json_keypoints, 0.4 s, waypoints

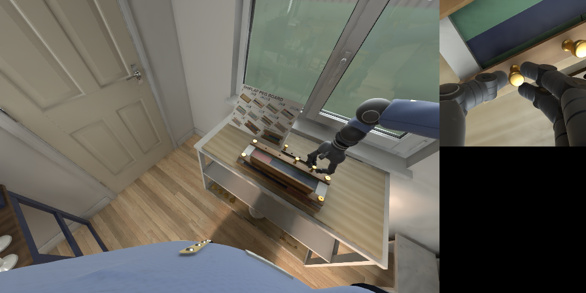R 650 -384 855, 2 4 -100, 81 59 4, 14, tips 0 -18 176, 15 19 179, -15 19 178. Base. Camera 132 10 1516, 63 15 -76, 23 -97 -1
{"arm": {"points": [648.0, -388.8, 974.5, 636.2, -394.2, 854.0, 663.9, -374.0, 855.3], "thumb": [0.0, -18.1, 176.1], "index": [15.2, 18.9, 179.0], "middle": [-15.2, 18.7, 177.8]}, "base": [0.0, 0.0, 0.000]}

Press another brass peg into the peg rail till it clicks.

{"arm": {"points": [698.9, -394.3, 990.6, 682.9, -404.6, 870.2, 718.3, -378.7, 871.2], "thumb": [0.0, -23.5, 176.1], "index": [15.2, 23.8, 177.9], "middle": [-15.2, 22.3, 177.7]}}
